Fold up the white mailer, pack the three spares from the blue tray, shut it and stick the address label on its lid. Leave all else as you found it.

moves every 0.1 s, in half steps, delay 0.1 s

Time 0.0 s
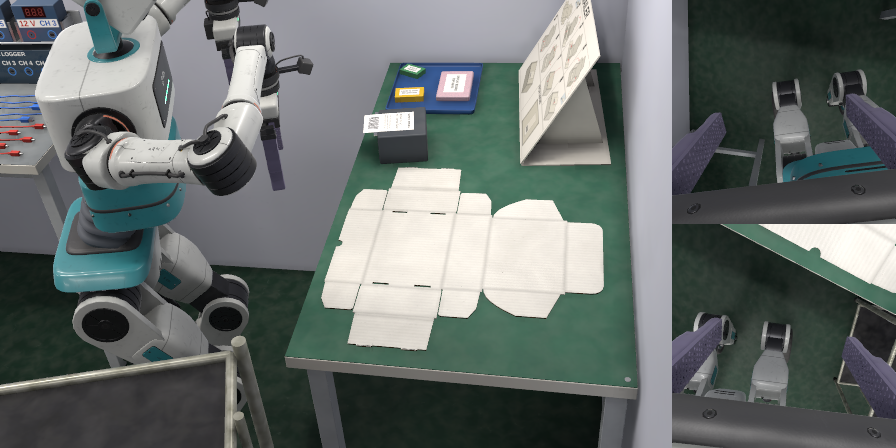C538 R442736597500600500508500400128e433681523 L420726659500600500508500400128e415673732

hold
B504500495
B515500483
B529499466
B542498451
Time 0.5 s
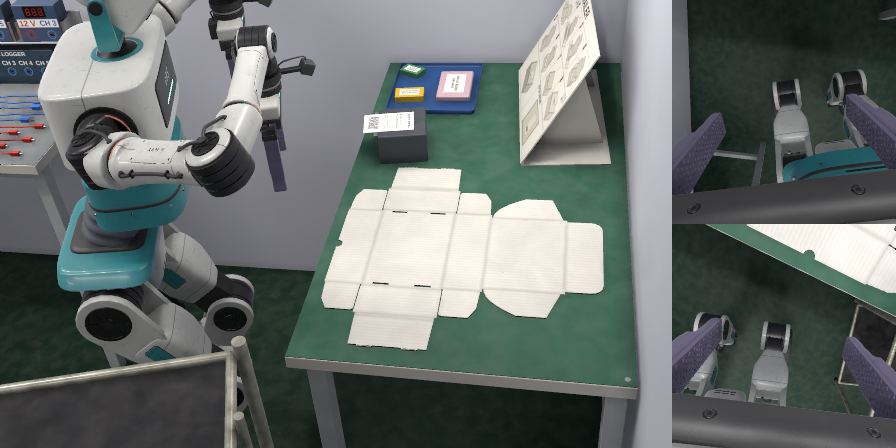C538 R445736594501600500505500400128e434681522 L425725657500600500505500400128e420673731

R504502498 B551497440
L502500497 B556497435
R499500497 B556497434
B552497438
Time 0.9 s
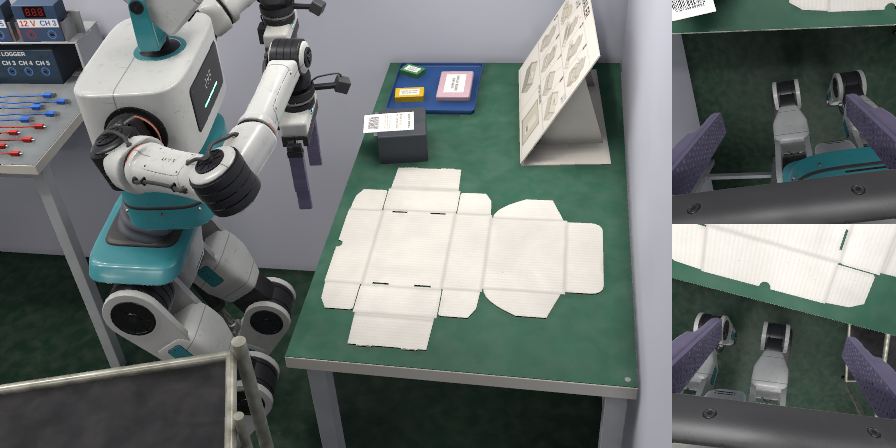C538 R461736577500600500486500401128e436681509 L453725643500600500486500401128e458673718

B543497448
B532498461
B519499477
R498500503 L498500503
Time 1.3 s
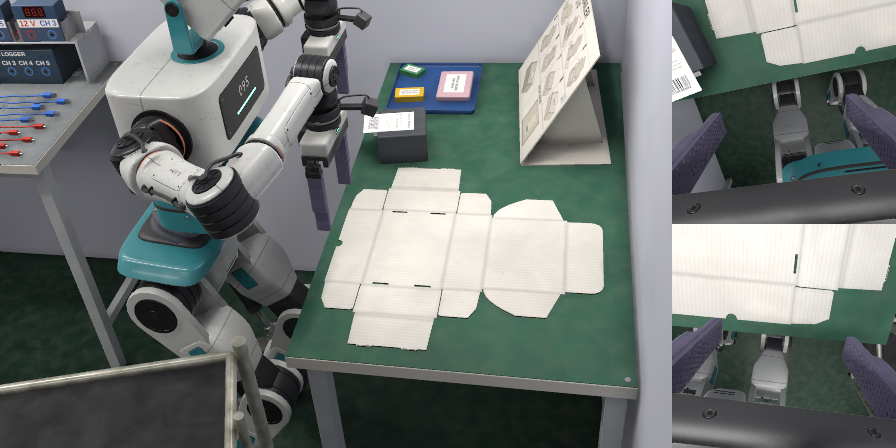C538 R471737562500600500472500404128e436681497 L472726628499600500472500404128e492673699

R500500504
hold
hold
R501500498
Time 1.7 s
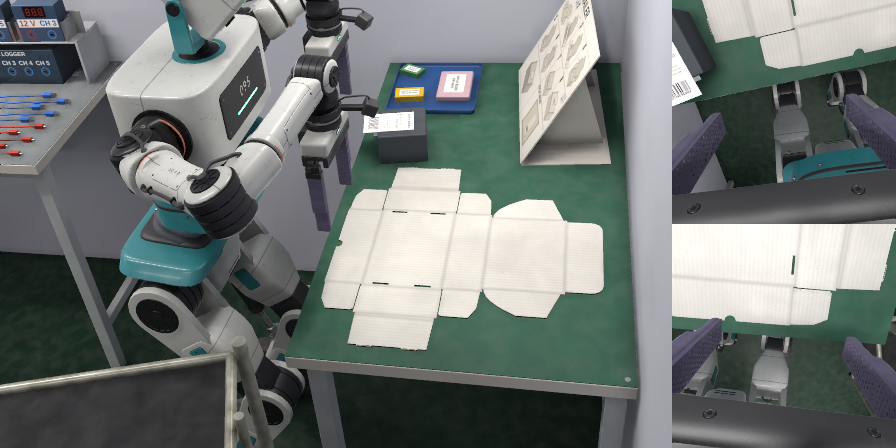C538 R471736562500600500472500404128e436681496 L472726628500600500472500404128e494673698

hold
L499498502
hold
L500500500
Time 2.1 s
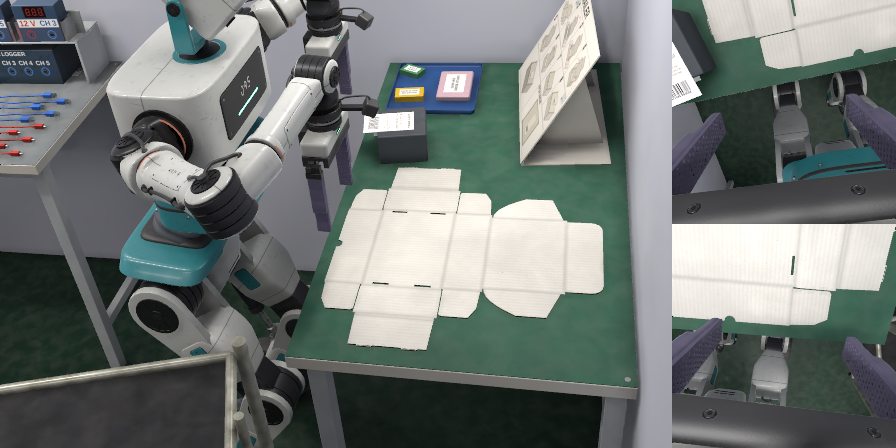C538 R471736562500600500472500404128e436681496 L472725628500600500472500404128e494673698

hold
R496506491500500500469 L503514502500500500476
R488522467503498499500 L514550508497498501500
R480536445507494497460 L524582515494496501460
R478540437508494498460 L525594516494496501460
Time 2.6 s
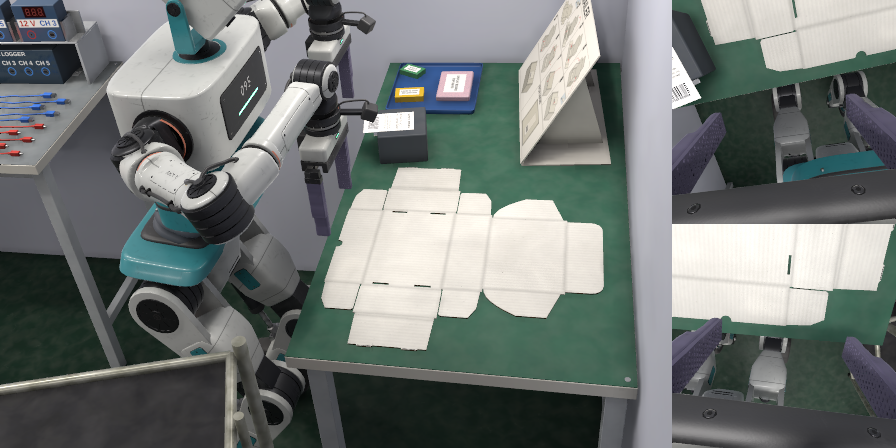C538 R470738559500600501472501404120e433683493 L474730628500600499472499404128e495676700

R477544439507494500460 L525594516494496501460e493554542
R477556439506494499460 L525592516494496501460
R480574445506496499470 L525592516494496501460
R488600467503498499500 L527592514494494501460
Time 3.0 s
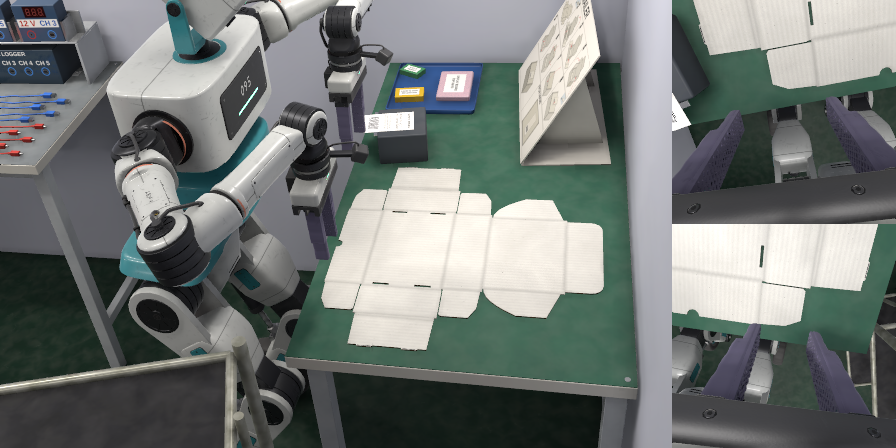C538 R465749545502600507477507403040e416692484 L480751632498600495475494403088e494689709

R493598484500498500500 L523578512496496500460
R497554493 L514540508498498499465
L503510502
R500500500 L500498500
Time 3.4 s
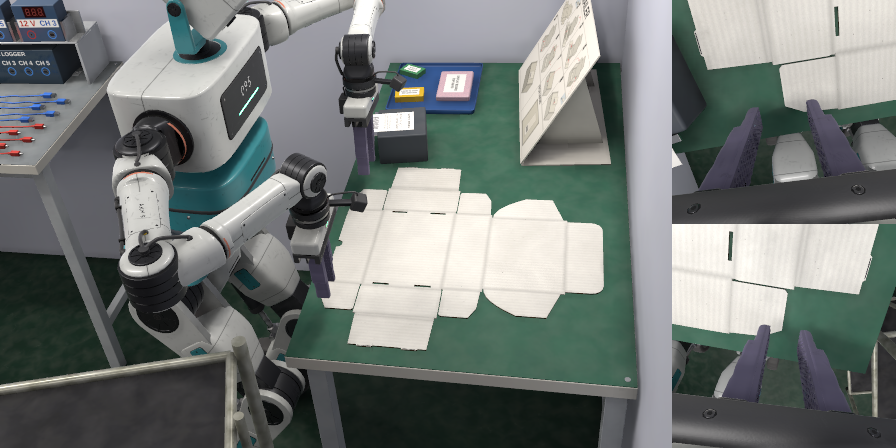C538 R463766540501600509478509403030e408700481 L484767634497600492478491403040e491699715

hold
hold
hold
R502534508e508504503 L500534493
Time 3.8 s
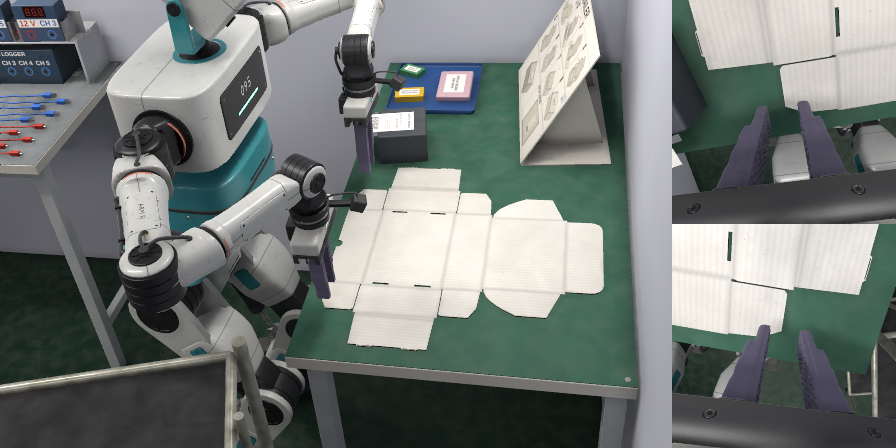C538 R463767540502600508478509403030e409700481 L484766634498600492478492403030e491698715

R504566517500502500500 L500568486
R502570515 L498572487500502500500
R501556510 L498554492e505520492
R500530504 L498530496498500499500
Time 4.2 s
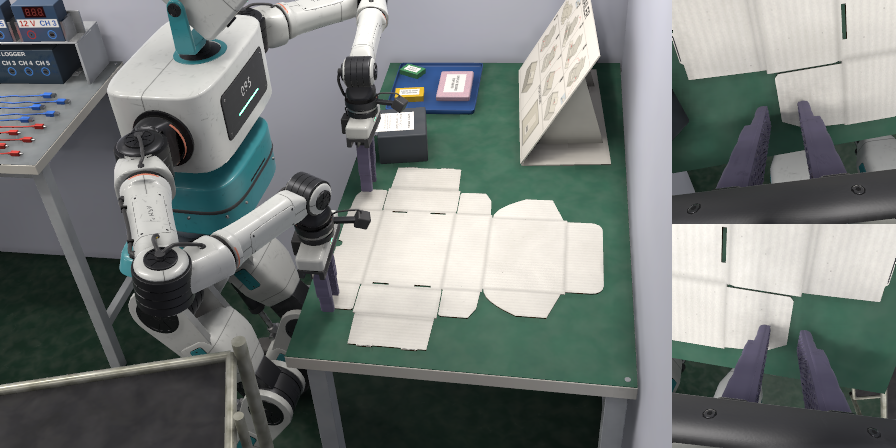C538 R463779543501600508478508403030e411703482 L484779632498600492477492403030e493704712

R500510500
hold
hold
R505502515503500499519 L497502486499500502518
R509500527 L495500474
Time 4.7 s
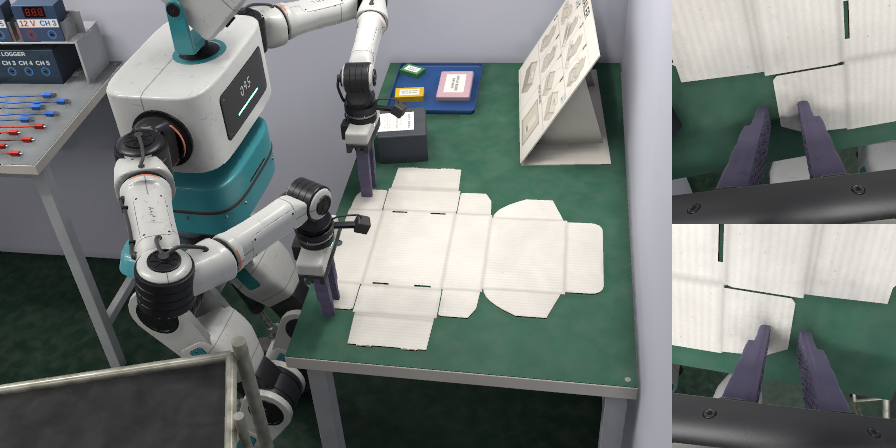C538 R463781543502600508478508403029e412704482 L484781632498600492478492403030e493705712

R508498529 L496498472
R505498522 L500498481
R502500520503504499500 L508498486496506500500
R500500519503510499500 L520498491496510500500
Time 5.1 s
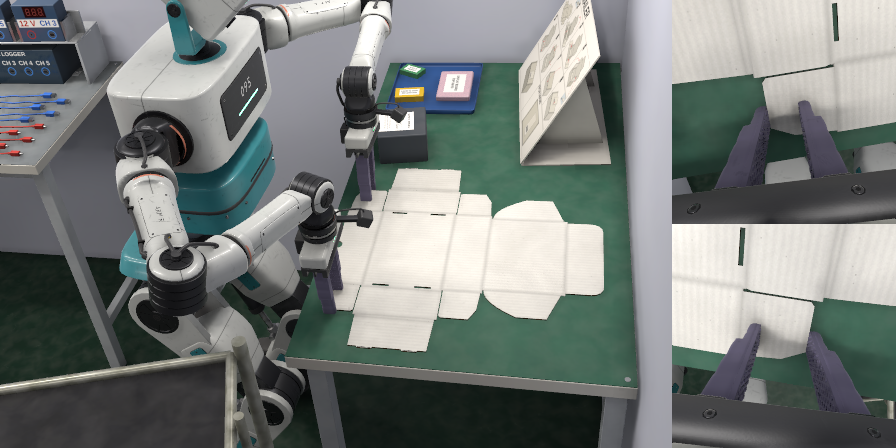C538 R464781547502600507477507403050e417705484 L483781628498600493478493403032e495705707

R499500525504514498500 L536498492496516500500
R498500529506518499500 L547498492496520500500
R498500522504518500500 L547500496497518501500
R497500517504514500500 L536500499497512501500
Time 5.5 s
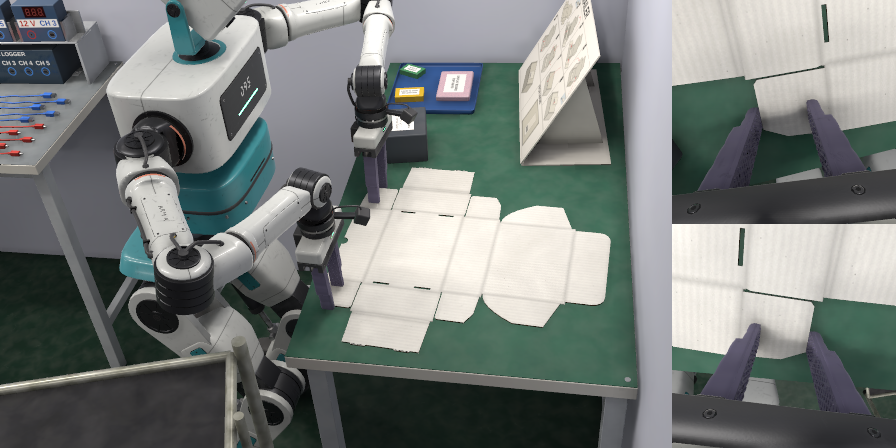C538 R464781550503600507470507405049e419706485 L488781628497600493469492405048e495705707

R495498504 L526498504498508499500
R497492489503502499497 L520492513
R513460475 L530460509
R537432467500500500494e494462494 L549432497498500499494
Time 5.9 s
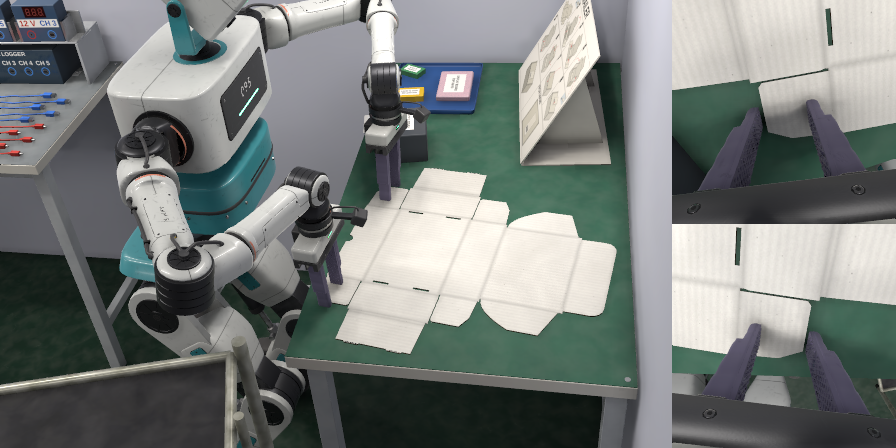C538 R463780551503600508462509408048e418706484 L496780629496600492462492408048e495704708

R569446458500500500500 L577446482e514472478
R594476450500500500496 L602476469500500500490e523484455
R606492446 L615492463e528496440
R609496445500500500496 L616496461500500500495e527502434
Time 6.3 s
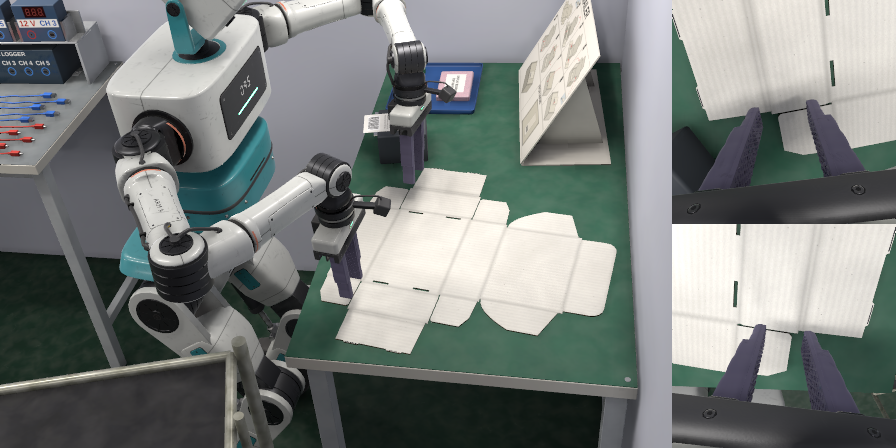C538 R477769542503600508462509408038e420699485 L512769625497600492462491408039e497699704

R609494445 L616494461e525500426
R607494444498500499495 L613494462501500498496e520498418
R600494449 L607496465e518500414
R594494455 L601496466e511500410
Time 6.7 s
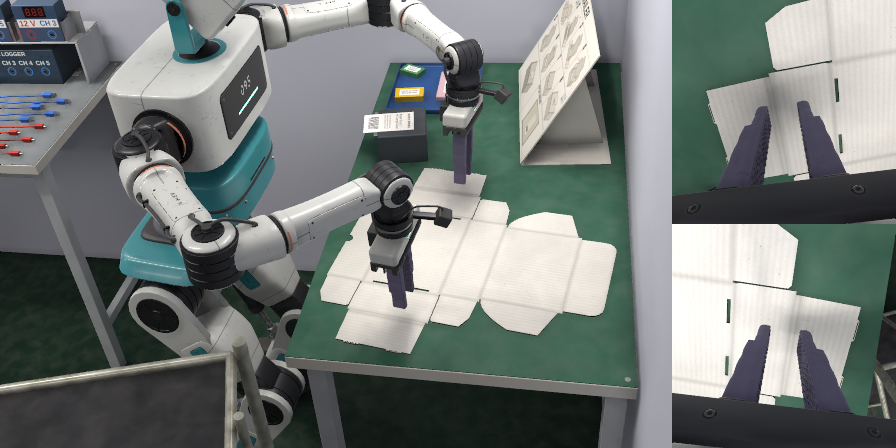C538 R500768530502600509462509408029e432699490 L537768617495600492462491408030e502699687

R568496467 L571496476
R531500484 L531498488
L507500497
hold
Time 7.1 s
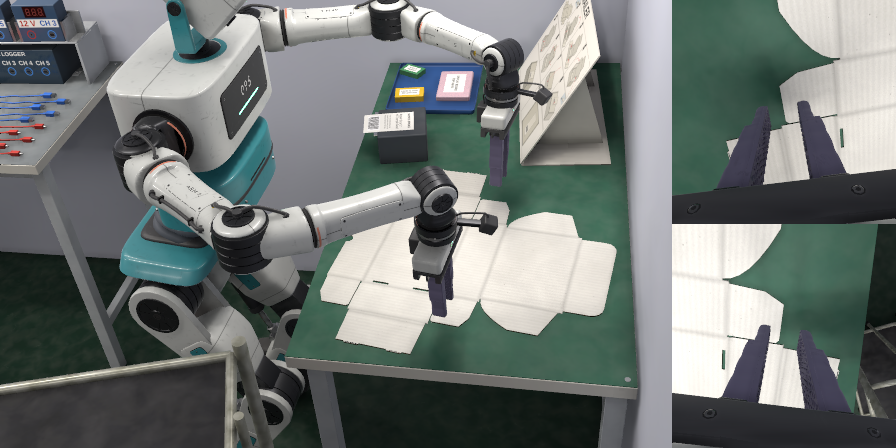C538 R514767523502600509462509408029e441699497 L551767612495600492462491408030e504699673

hold
R504522505 L498522499
R509554515500498500500 L493556496500498500500
R510570518 L493572493
